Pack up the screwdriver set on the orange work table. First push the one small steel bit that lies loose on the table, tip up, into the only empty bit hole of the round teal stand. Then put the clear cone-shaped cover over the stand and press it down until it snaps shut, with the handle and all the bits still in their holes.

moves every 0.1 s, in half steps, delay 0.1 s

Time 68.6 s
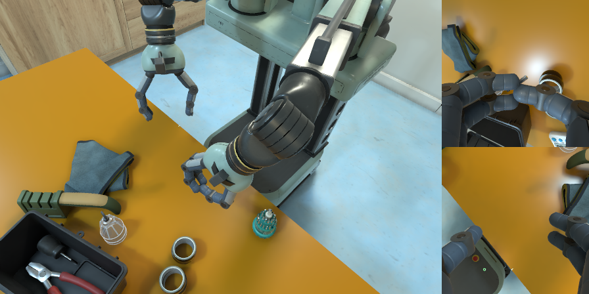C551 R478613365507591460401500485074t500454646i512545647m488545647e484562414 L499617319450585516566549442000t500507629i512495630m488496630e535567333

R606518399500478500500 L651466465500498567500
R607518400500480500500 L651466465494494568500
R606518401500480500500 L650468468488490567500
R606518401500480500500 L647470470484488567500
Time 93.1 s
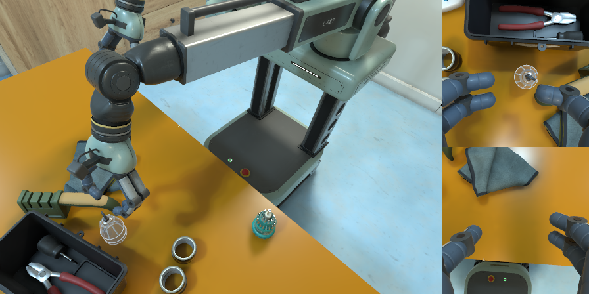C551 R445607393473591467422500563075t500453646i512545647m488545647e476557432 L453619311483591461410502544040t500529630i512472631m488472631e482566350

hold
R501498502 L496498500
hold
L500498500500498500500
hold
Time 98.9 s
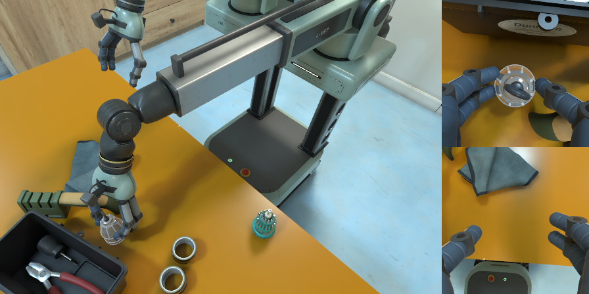C551 R445607394473591467422500563075t500453646i512545647m488545647e476557432 L449644312482589458409500541040t500530645i512475646m488471646e480588352

L500472500t500492498m500507499
L500442500
L504408500
L515390497
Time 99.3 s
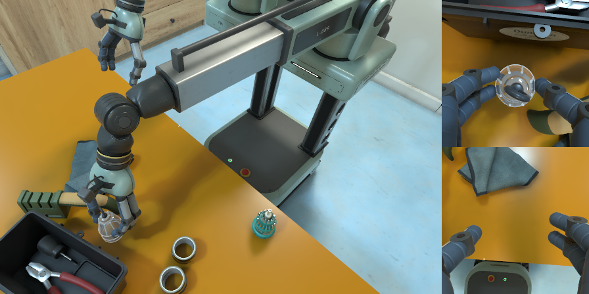C551 R445607394473591467422500563075t500453646i512545647m488545647e476557432 L449639312481589458409500541039t500529645i512475646m488472647e480585352

L548396490
L586414483500502500500
L620444476t500493499m500505499
L638466474t500494499i500504499m500504499
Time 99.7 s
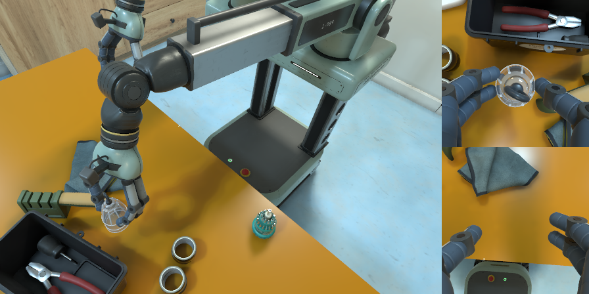C551 R445607394473591467422500563075t500453646i512545647m488545647e476557432 L458622310481589458409500542038t500529645i512475646m488472647e486570352

L645478471
L645482471
L643484470
L639486473500502500500
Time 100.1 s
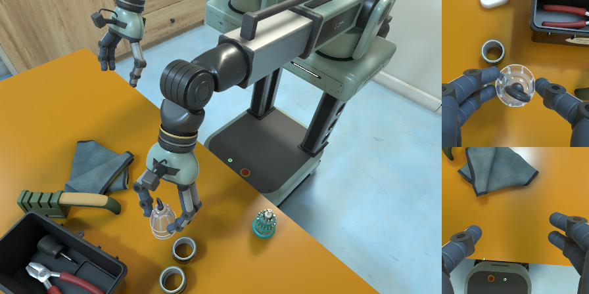C551 R445607394473591467422500563075t500453646i512545647m488545647e476557432 L483618305481589459409500542039t500529645i512475646m488472646e508566349

L629486475
L618486477
L600488479
L588490482
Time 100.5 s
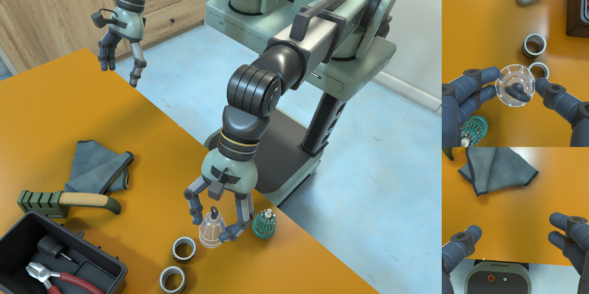C551 R445607394473591467422500563075t500453646i512545647m488545647e476557432 L505616300480589459410500543039t500530645i512475646m488472646e529565347

L570492486
L556492490
L533494493
hold
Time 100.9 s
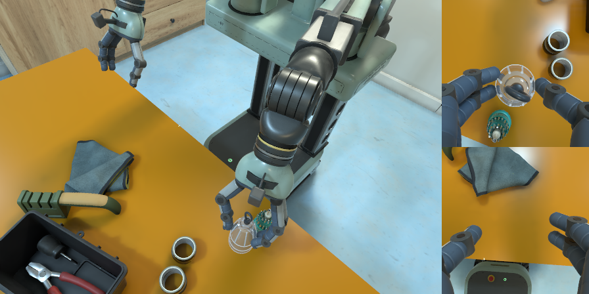C551 R445607394473591467422500563075t500453646i512545647m488545647e476557432 L517615298480589459410500543039t500530645i512475646m488472646e540564345

L504498500
hold
hold
L517500520501500502500
L535500539502500503500
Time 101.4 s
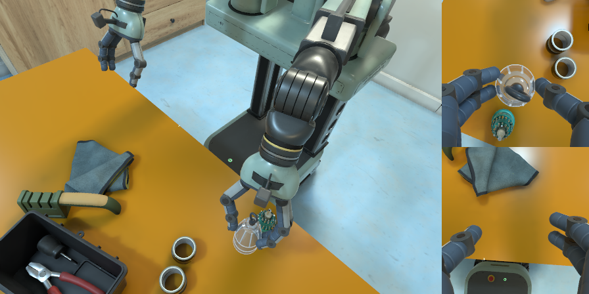C551 R445607394473591467422500563075t500453646i512545647m488545647e476557432 L518615298480589459410500543039t500530645i512475646m488472646e541564345

L551502560503500505500
L555502567503500505500
L557504566504500507500
L554508563503500508500
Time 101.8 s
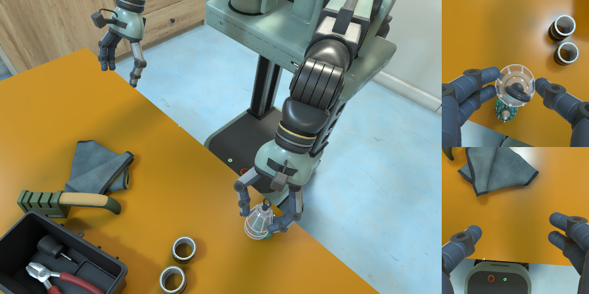C551 R445607394473591467422500563075t500453646i512545647m488545647e476557432 L525615306478589460410497543039t500530645i512475646m488472646e549564353

L545526547505500511500
L532546532506500513500
L520562513509500513500
L511568502508500512500
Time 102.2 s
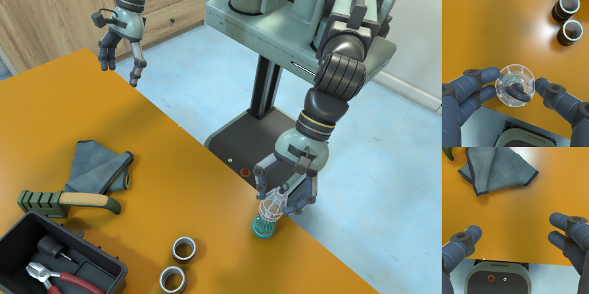C551 R445607394473591467422500563075t500453646i512545647m488545647e476557432 L533619315473588462410490543039t500530645i512475646m488472646e559568361

L506560498505500508500
L503548498502500506500
L502532499m500506499
L501520502501500502500t500492498i500506499m500507498
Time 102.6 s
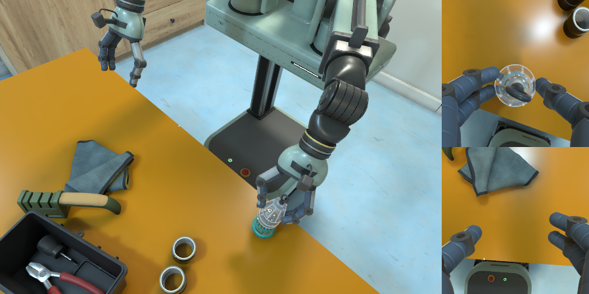C551 R445607394473591467422500563075t500453646i512545647m488545647e476557432 L535630315467588465411483542040t500530645i512475646m488471647e563577360

L498510501t500491498i500507499m500508498
L497504502
L495502503
L493500504498500497500
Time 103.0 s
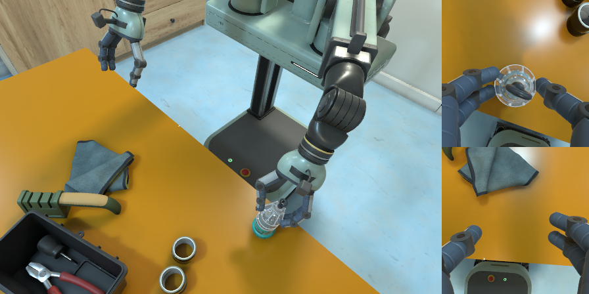C551 R445607394473591467422500563075t500453646i512545647m488545647e476557432 L534633315466588465411483542040t500530645i512475647m488471646e563579360

L492502505497500492500
L491502504494500487500
L491504504492500484500
L491504504491500482500
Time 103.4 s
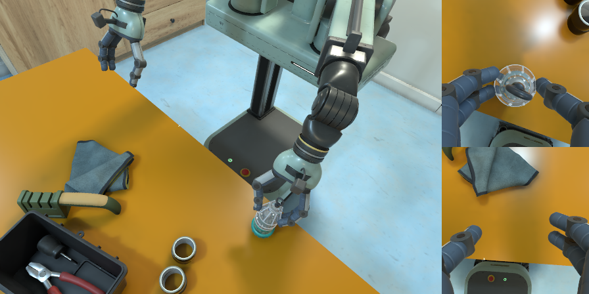C551 R445607394473591467422500563075t500453646i512545647m488545647e476557432 L533633316470588464410487542040t500530646i512475647m488471646e561579361

L492506505492500484500
L493508504493500485500
L497506502
hold
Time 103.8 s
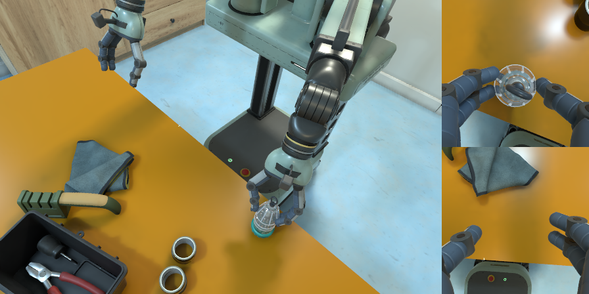C551 R445607394473591467422500563075t500453646i512545647m488545647e476557432 L532635316479589460410498543040t500530646i512475647m488471646e556580364

L500500500499500498500
hold
hold
L500504500t500488497i500508498m500509498
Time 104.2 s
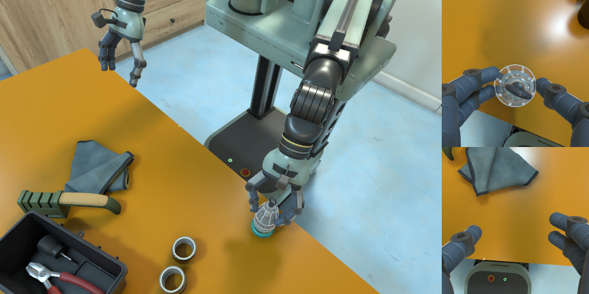C551 R445607394473591467422500563075t500453646i512545647m488545647e476557432 L532635316480589459410500543040t500530646i512475647m488471646e555580364

L500512500t500482495i500513497m500514497
L500520500t500480494i500515496m500516496
L500522500t500479494
L500520500m500516496
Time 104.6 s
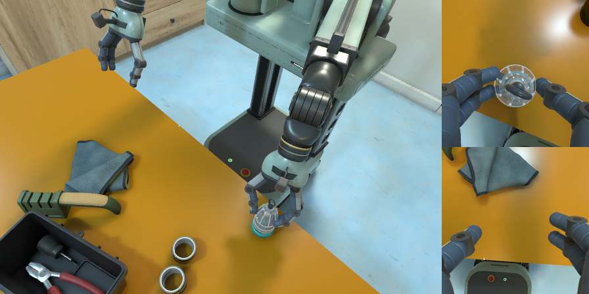C551 R445607394473591467422500563075t500453646i512545647m488545647e476557432 L532638316480589459410500543039t500530645i512476647m488471646e555582364

L500516500
L500514500
L501514502
L500518500
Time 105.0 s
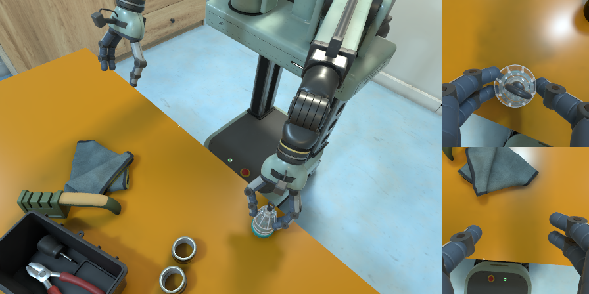C551 R445607394473591467422500563075t500453646i512545647m488545647e476557432 L532640316480589458410500543039t500530645i512475647m488471646e555584364

L500522500
R499500498 L500526500
L500528500
L500528500
